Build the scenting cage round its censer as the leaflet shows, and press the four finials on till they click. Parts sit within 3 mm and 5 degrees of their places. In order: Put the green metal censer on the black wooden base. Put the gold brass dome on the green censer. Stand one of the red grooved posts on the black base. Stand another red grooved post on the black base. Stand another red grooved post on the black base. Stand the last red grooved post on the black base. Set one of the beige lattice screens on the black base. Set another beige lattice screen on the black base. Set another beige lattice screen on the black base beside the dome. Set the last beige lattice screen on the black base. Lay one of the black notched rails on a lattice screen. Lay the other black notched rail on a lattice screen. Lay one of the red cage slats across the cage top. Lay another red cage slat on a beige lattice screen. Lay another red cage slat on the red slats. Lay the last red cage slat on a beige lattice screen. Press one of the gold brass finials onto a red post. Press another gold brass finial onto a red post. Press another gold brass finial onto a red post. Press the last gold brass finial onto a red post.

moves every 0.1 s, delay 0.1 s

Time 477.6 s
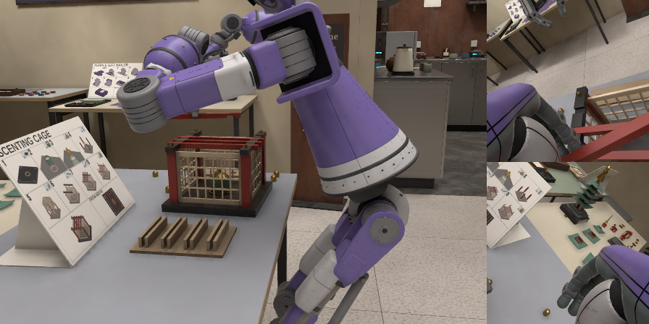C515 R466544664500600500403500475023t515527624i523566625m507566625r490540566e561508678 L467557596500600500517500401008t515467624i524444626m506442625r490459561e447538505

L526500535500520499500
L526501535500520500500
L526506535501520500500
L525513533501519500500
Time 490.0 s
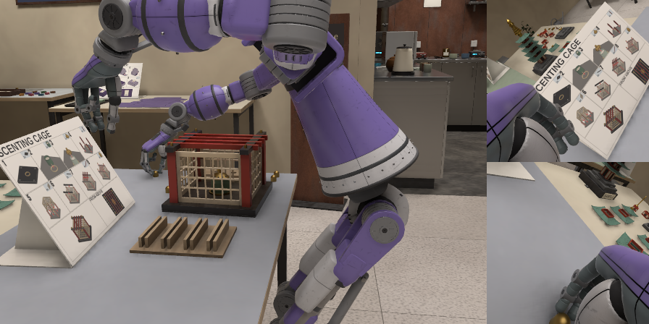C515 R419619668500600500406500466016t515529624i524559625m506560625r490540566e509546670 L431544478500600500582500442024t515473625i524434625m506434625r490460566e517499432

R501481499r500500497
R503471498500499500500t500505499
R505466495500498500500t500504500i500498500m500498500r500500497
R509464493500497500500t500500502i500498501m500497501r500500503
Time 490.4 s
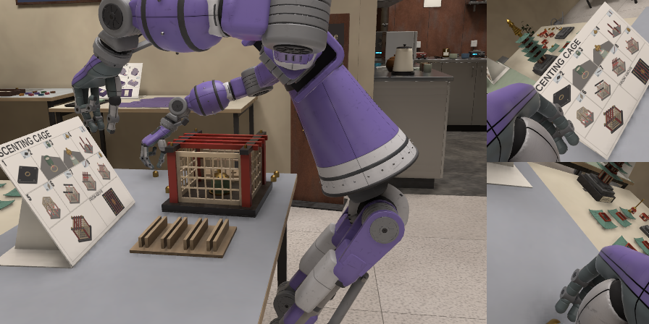C515 R420609667500600500406500465007t515536623i524558624m506558624r490540563e513541673 L431544478500600500582500442024t515473625i524434625m506434625r490460566e517499432

R513463489500495500500t500500501i500498501e515479512
R520463483500492500500t500502501i500496501m500496501
R526462478499490500500t500504500i500495500m500495500
R532464474499489499500t500504500i500494500m500495500
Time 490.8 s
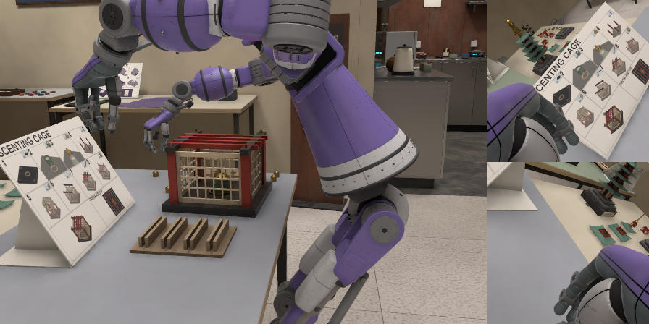C515 R426595661499600501409500458003t515537624i524555626m506554626r490540566e521532678 L431544478500600500582500442024t515473625i524434625m506434625r490460566e517499432

R533465473499488499500t500505500
R533467472499488499500
R534467471499488500500t500502499i499497499m500498499
R534467471500488500500t500506498i499496498m500497498r500500498
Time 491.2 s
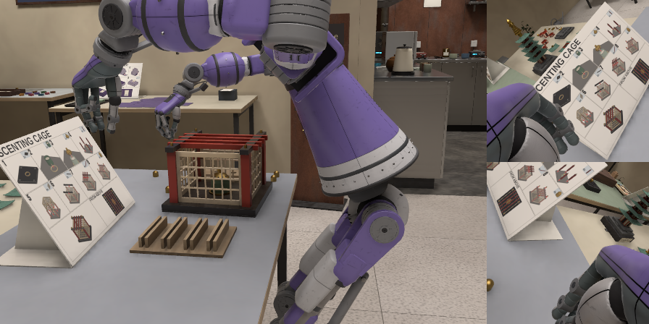C515 R439581650500600500417500444000t515541625i524551626m506551626r490540566e531525681 L431544478500600500582500442024t515473625i524434625m506434625r490460566e517499432

R534467471500487499500t500505498r500500497
R533467472499487499500t500504499i500498499m500498499
R532469473499488499500r500500497
R526480478499490499500
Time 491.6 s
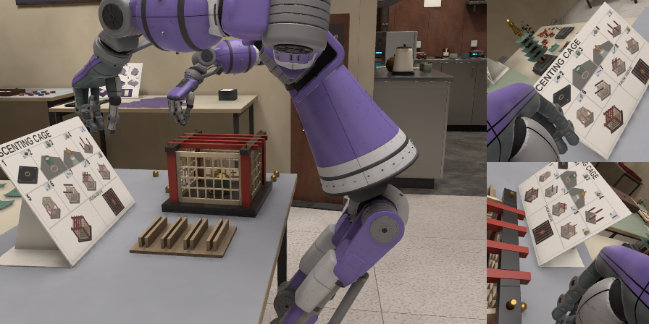C515 R454566637499600501430500429000t515541624i524550625m506550625r490540563e538519682 L431544478500600500582500442024t515473625i524434625m506434625r490460566e517499432

R520492483499492499500r499501498
R511505490499495498500
R505513495
R501512498
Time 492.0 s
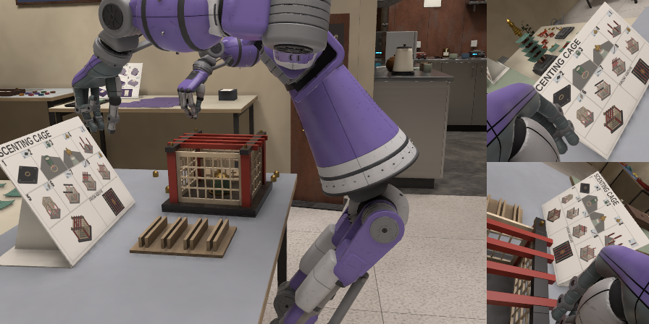C515 R460566632501600500435501424000t515541624i524550625m506550625r490541561e540519682 L431544478500600500582500442024t515473625i524434625m506434625r490460566e517499432

hold
hold
hold
R501495506499503500500 L498500509500502500500
R502490513500507500500 L495501520500505500500
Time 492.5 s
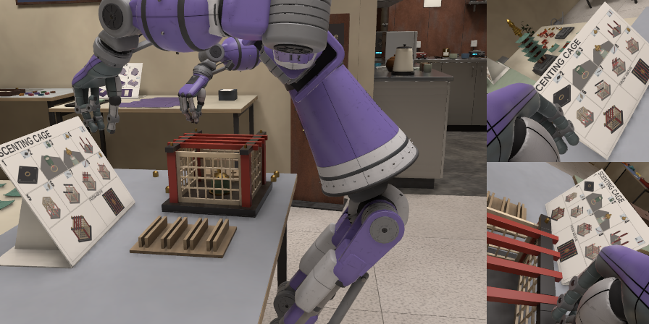C515 R460568631501600500435501424000t515541624i524550625m506550625r490541561e541518682 L431544478500600500582500442024t515473625i524434625m506434625r490460566e517500432

R503484523500512500500 L493501534500509500500
R504480528500515500500 L490501544500512500500
R504477532500517500500 L489501549500513500500
R504476534500518500500e524490498 L488502552500514500500
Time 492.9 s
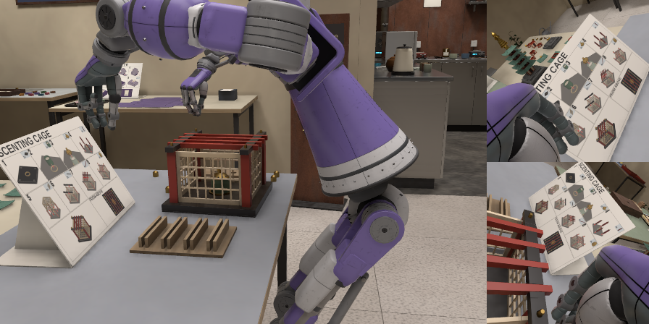C515 R462561641501600499423500436000t515541624i524550625m506550625r490541561e550513681 L428545493500600500573499431024t515473625i524434625m506434625r490460566e501514433

R504475535500518501500e523491496 L488501553500514500500e442549523
R504475536500519501500 L488501554500514500500
R505476534500518500500 L488500554500514501500
R504478531500517500500 L488502555500515500500
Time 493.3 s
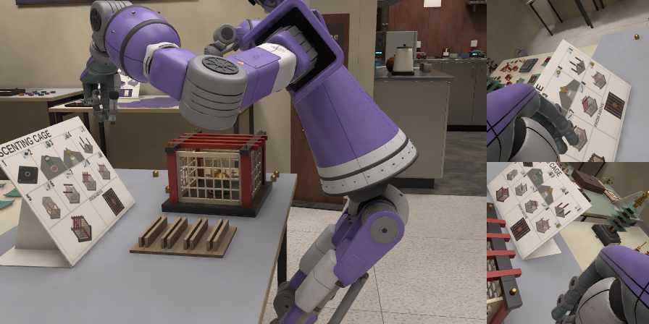C515 R464549657500600499408499461000t515541624i524550625m506550625r490541561e558509679 L424545517500600500556500417024t515473625i524434625m506434625r490460566e478530446

R503483524501513500500 L488502553500514500500
R502488517501509500500 L488502553500514500500
R502494509 L488501553501514501500
L489501554501515501500
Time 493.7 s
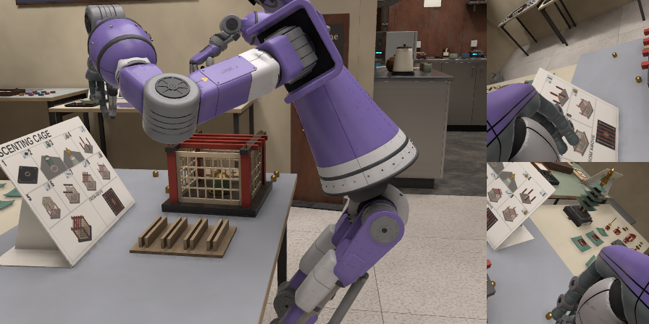C515 R465544664500600500403500474000t515541624i524550625m506550625r490541561e561508678 L420546536501600499540499409024t515473625i524434625m506434625r490460566e461535463

R500500500500500500500 L488501553500514501500
L488502554500514500500
L489502551500513500500
L490501547501512500500
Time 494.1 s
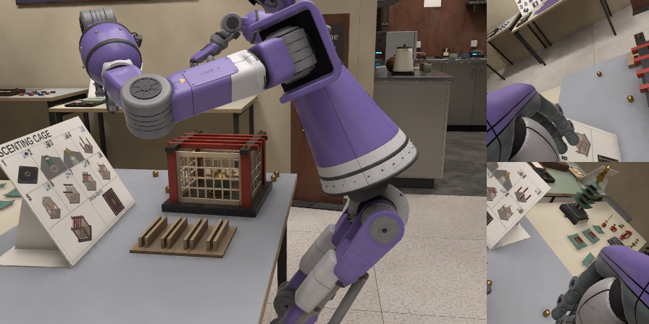C515 R465544664500600500403500475000t515541624i524550625m506550625r490541561e561508678 L415547561501600499519499402024t515473625i524434625m506434625r490460566e450535483

L492501537501510501500
L494500525501507501500
L497501512
hold
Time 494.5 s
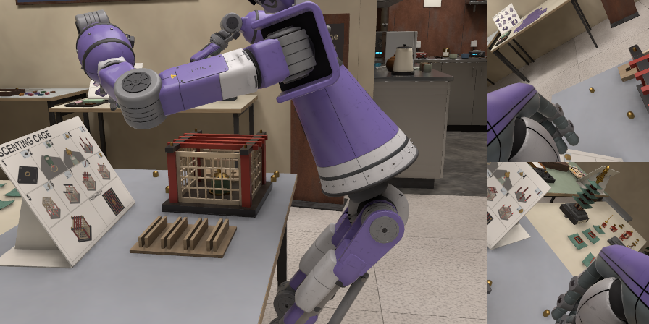C515 R465544664500600500403500475000t515541624i524550625m506550625r490541561e561508678 L413547572500600500508500400024t515473625i524434625m506434625r490460566e447534494

L500500500
L500500500500500500500
L500500500
R499501500i499498499 L501500498
R494509500t500498499i500503500m500504500r500500501 L502499490500498500500
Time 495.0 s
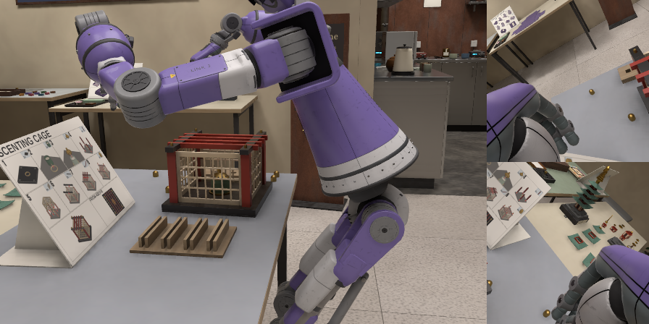C515 R465544664500600500403500475000t515541624i524550625m506550625r490541561e561508678 L413547572500600500508500400024t515473625i524434625m506434625r490460566e447534494

R487518500500499500500t500489500i501512501m500513501r501499503 L504499480500495500500e505500479
R478530501t500483500i500518500m500514500r501499505 L507499467500491500500
R472539501500498500500t500485501m500515500 L510499457500488500500
R468546501i499509500r500500502 L511499449500486500500
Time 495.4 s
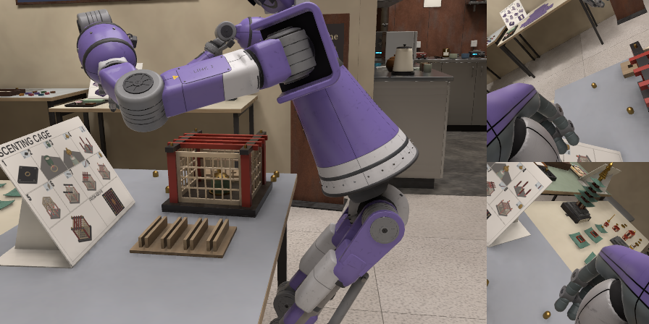C515 R456558665500600499404500473027t515525624i524568625m506567625r490540566e554511680 L416546557499600500522500402024t515473625i524434625m506434625r490460566e451535482

R467547501500498500500 L511499447500486500500
R467547501 L511499447500486499500
R467547502501498501500 L512499448500487499500
R466548502501498501500 L512499447500486499500
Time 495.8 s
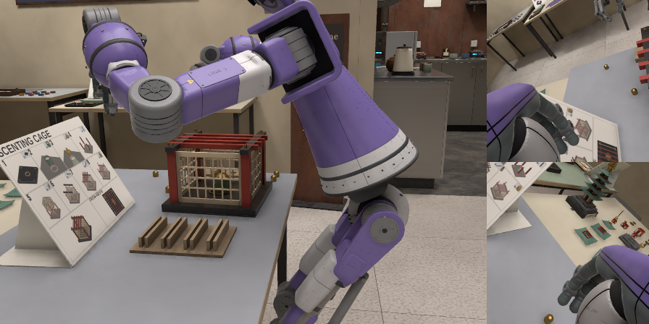C515 R442577666500600499405500470031t515523625i524570626m506570625r490540566e540520682 L420546536500600501541501409024t515473625i524434625m506434625r490460566e462536463

R466549501 L512499446499486499500
R467547501501499501500 L512499447499486499500
R467547502501498501500e464525489 L512498447500486500500e546480461
R467547502 L512498446500486500500e551473463
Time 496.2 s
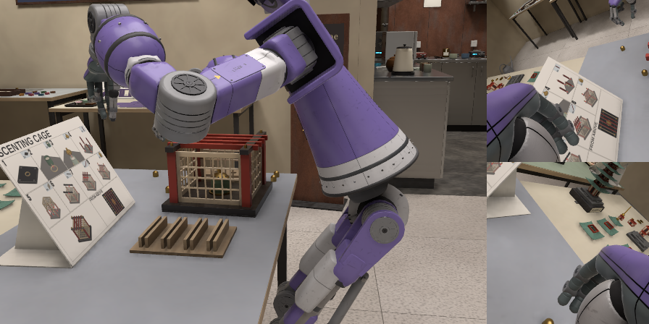C515 R430594667500600499405500468032t515523625i524570626m506570625r490540566e525531679 L424545516500600500557500418024t515473625i524434625m506434625r490460566e479530445

R469541502500498501500 L511499448500486500500e554465468
R475536501 L512499446500486499500e559454473
R483524501 L512498448500486499500
R491512501 L511498450500487500500
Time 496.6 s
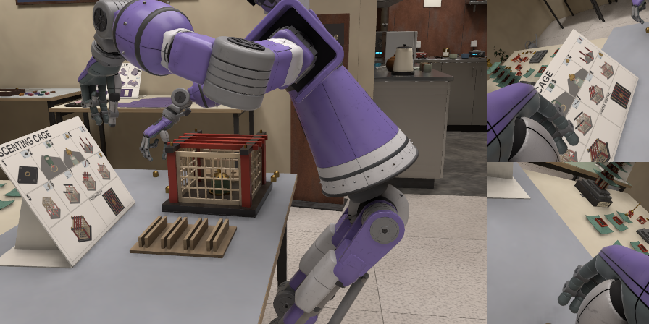C515 R420608667500600499406500466032t515523625i524570626m506570625r490540566e513540673 L428545494500600500572500430024t515473625i524434625m506434625r490460566e502513433

R497504500501500500500 L511499453500488500500
L508499462500490500500
L505499473500493500500
L503500486499496500500
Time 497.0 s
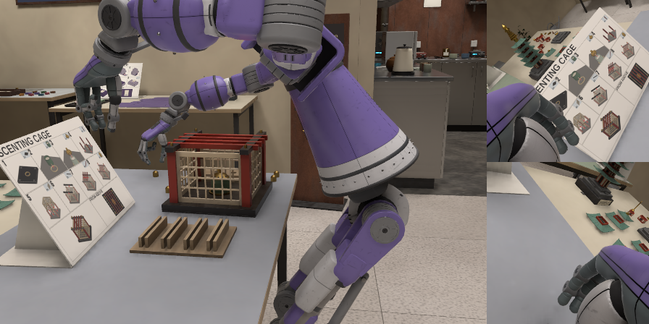C515 R419609667500600499406500466032t515523625i524570626m506570625r490540566e512540673 L431544478500600500581501442024t515473625i524434625m506434625r490460566e517498433

hold
hold
hold
hold
R500509501
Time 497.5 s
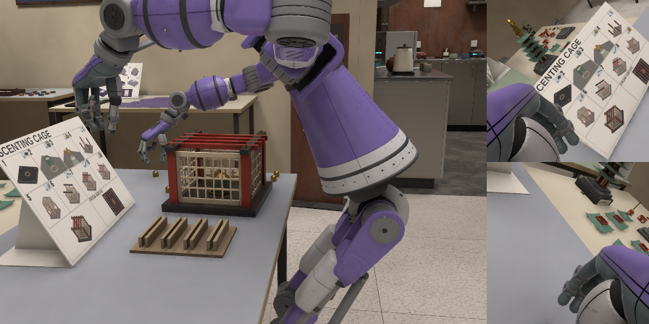C515 R419609667500600499406500466032t515523625i524570626m506570625r490540566e512540673 L431544477500600500582500442024t515473625i524434625m506434625r490460566e518497433

R500519501
R500525500
R500522500t500505500i500496500m500498500
R500514500t500507500i500494500m500495500
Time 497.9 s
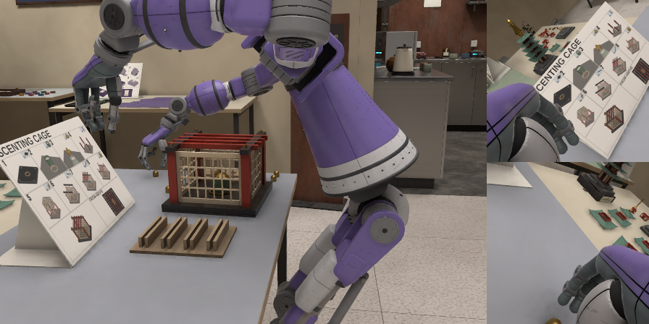C515 R419617668500600499406500466031t515523625i524570626m506570625r490540566e510545670 L431544477500600500582500442024t515473625i524434625m506434625r490460566e518497433

R500507500t500507500i500494500
Rt500506500i500494500m500495500
Rt500505500i500494500m500495500
Rt500505499i500493499m500495500
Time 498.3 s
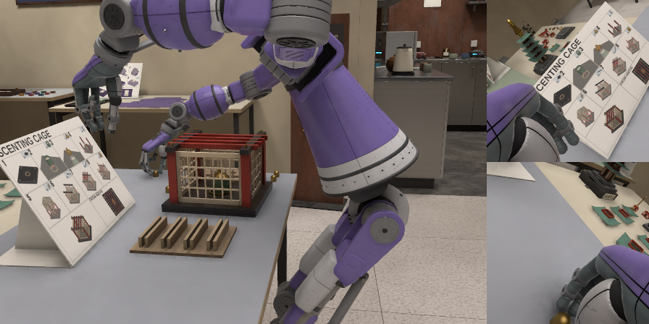C515 R419619668500600499406500466015t515532625i524561626m506563625r490540566e510546670 L431544477500600500582500442024t515473625i524434625m506434625r490460566e518497433

R500500500t500500499i500498499m500495500
Rt500502499i500497499m500499500
Rt501508498i499496499m500499499
Rt501513497i499494499m500498498r500500497
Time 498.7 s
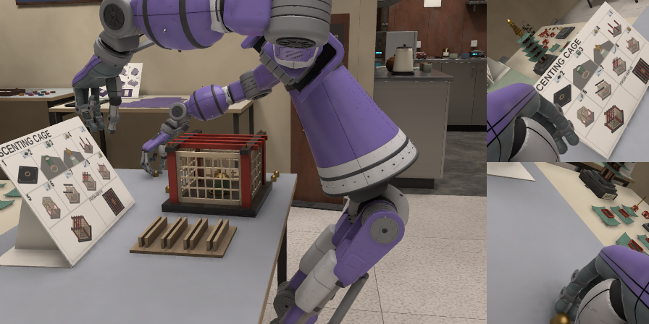C515 R419619668500600500406500466014t515531625i524560626m506561626r490540566e510546670 L431544477500600500582500442024t515473625i524434625m506434625r490460566e518497433

Rt501511497
R500498500r500500497
R500490500m500496499r500500497
R501481500i498494498r500500497
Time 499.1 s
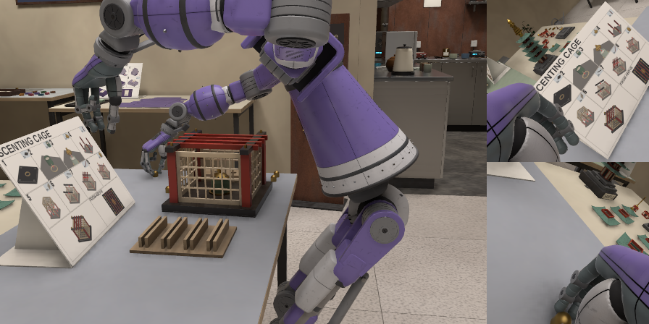C515 R419619668500600499406500466012t515533624i524560626m506561625r490540563e510545670 L431544477500600500582500442024t515473625i524434625m506434625r490460566e518497433

R502471498500499500500
R505466495500498500500t502509498r500500497 L500500500
R509463492500497500500
R513463489500495500500
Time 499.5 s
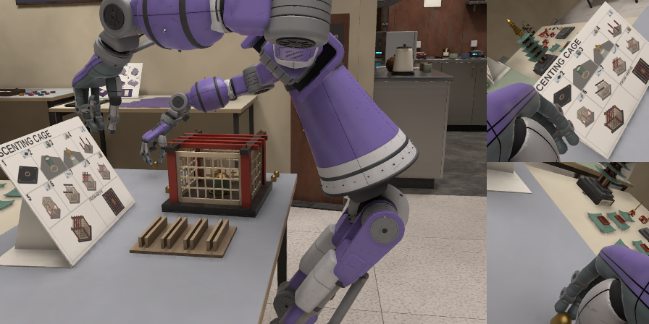C515 R421607666500600500406500465012t515533624i524560626m506561625r490540559e514539674 L431544477500600500582500442024t515473625i524434625m506434625r490460566e518497433

R520463484500492500500t502511497i499493498r500501498e519479512
R526462478499490500500t502512496i499493497m499496498e524476513
R532462474499489500500t502513496i499492497m499495498e526477512
R534465472499488499500r499501499
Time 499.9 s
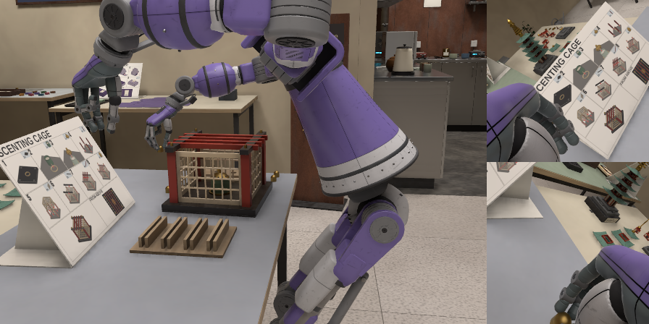C515 R429591659499600500411499454012t515533624i524559626m506561625r490541557e524530679 L431545477500600500582500442024t515473625i524434625m506434625r490460566e518497433

R534466471500487499500
R534468471500487499500r500502499
R534467471499488499500
R534467472499488499500
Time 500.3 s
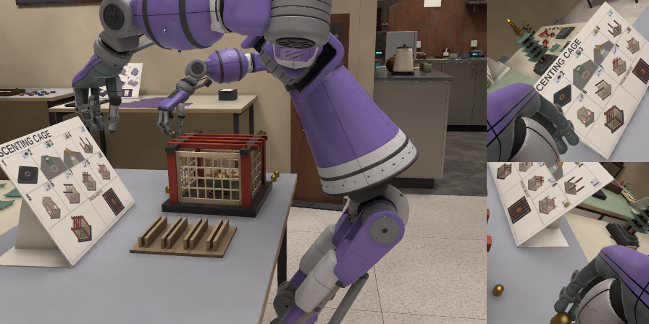C515 R443578647500600501420500440012t515533624i524559626m506560625r490543555e533523681 L431544477500600500582500442024t515473625i524434625m506434625r490460566e518497433

R533466472499488500500
R531470473499488500500
R526480478499490499500
R519492484499492498500
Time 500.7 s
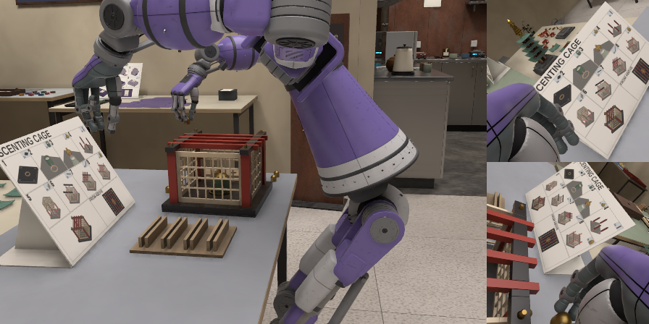C515 R457564634499600500432500427012t515533624i524559626m506560625r490544555e540518682 L431544477500600500582500442024t515473625i524434625m506434625r490460566e518497433

R512505490
R505513495500498499500
R502511498500499499500
hold
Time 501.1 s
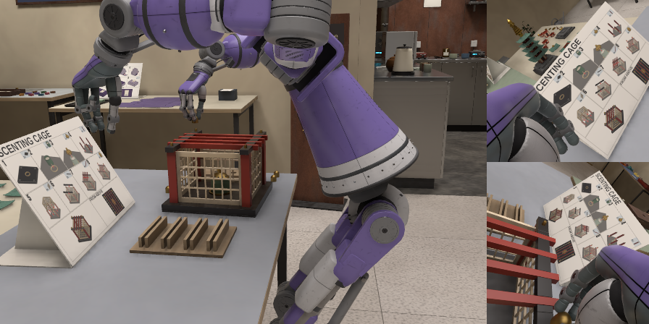C515 R460568632501600500435501424012t515533624i524559626m506560625r490544555e541519682 L431544477500600500582500442024t515473625i524434625m506434625r490460566e518497433

R500501500
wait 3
R499502500
R499505500
R500506500
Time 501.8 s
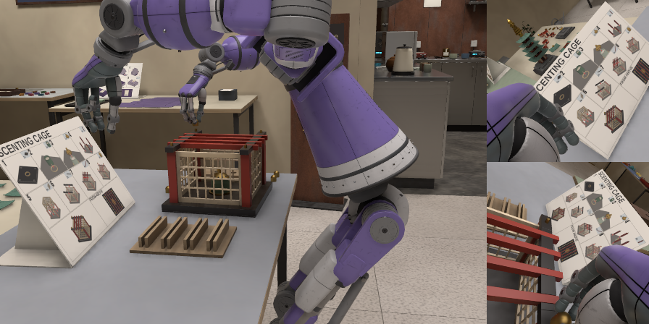C515 R460568632502600500436501424012t515533624i524559626m506560625r490544555e540519682 L431544477500600500582500442024t515473625i524434625m506434625r490460566e518497433

R500505500
R500505500
R500506500
R500506500
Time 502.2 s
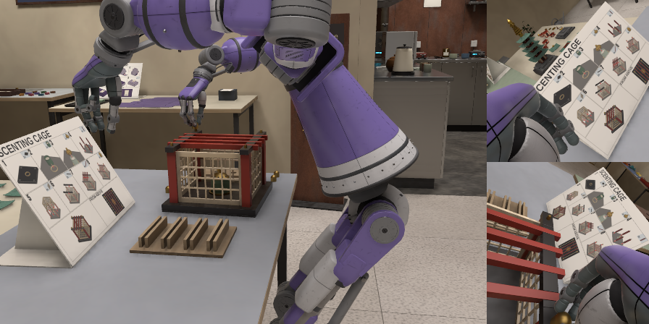C515 R460571632502600500436501424012t515533624i524559626m506560625r490544555e540519682 L431544477500600500582500442024t515473625i524434625m506434625r490460566e518497433

R500506500
hold
hold
hold
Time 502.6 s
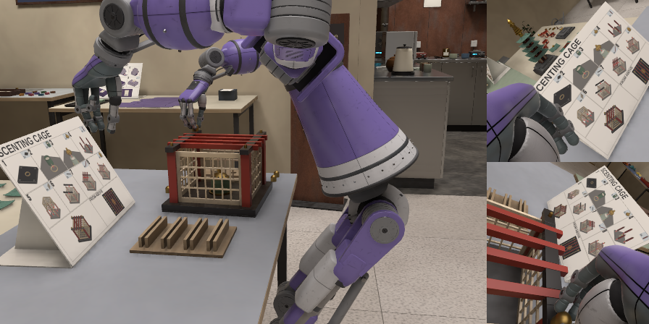C515 R460572632501600500436501424011t515533624i524559626m506560625r490543556e540520682 L431544477500600500582500442024t515473625i524434625m506434625r490460566e518497433

R500502500t502518494i498489496m500493497r500499501
R500503500t503525491i497486495m500490495
R500505500t503525490
R500507500m500490495
R500509500r500501500
R501511500
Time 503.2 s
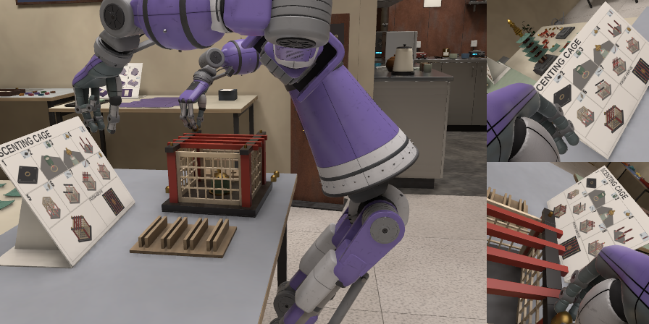C515 R460573631501600500435500424010t515534624i524559626m506560624r490543556e540520682 L432544477500600500582500442024t515473625i524434625m506434625r490460566e518497433

hold
R501509501
R500507501
R500504501
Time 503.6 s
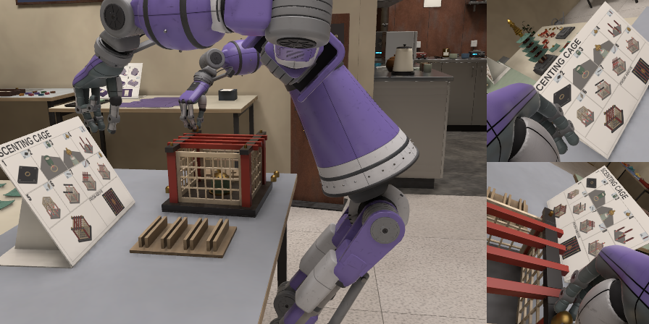C515 R460573631501600500435500424010t515534624i524559625m506560624r490544556e540520682 L432544477500600500582500442024t515473625i524434625m506434625r490460566e518497433

R500501500
R501499500
hold
hold
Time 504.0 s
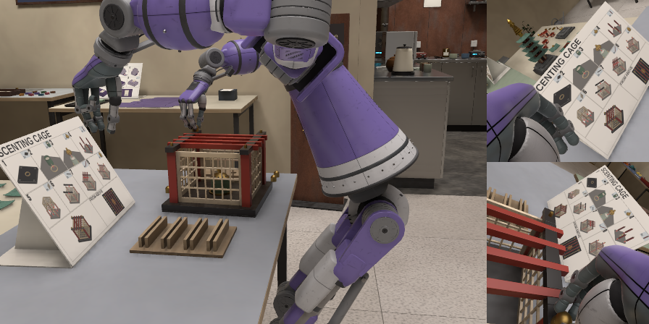C515 R460573631502600500436501424011t515534624i524559626m506560624r490544556e540520682 L431544477500600500582500442024t515473625i524434625m506434625r490460566e518497433

hold
R500498500
R499496500
R499496500
hold
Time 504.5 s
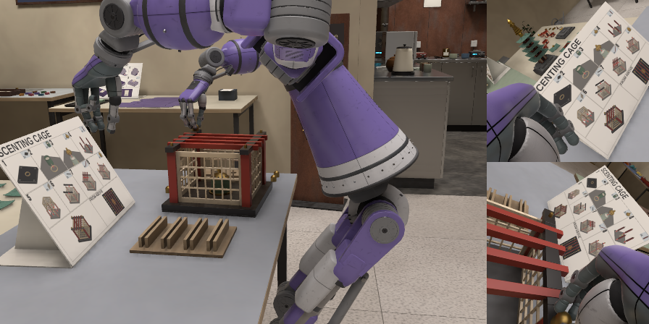C515 R460572631502600500436501424011t515534624i524559626m506560624r490544556e540520682 L431544477500600500582500442024t515473625i524434625m506434625r490460566e518497433

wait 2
R500501500
R500503500t502519493i498490496m499492496
Rt501507498i499496499m500497499
Rt500499500i500501500m500501500
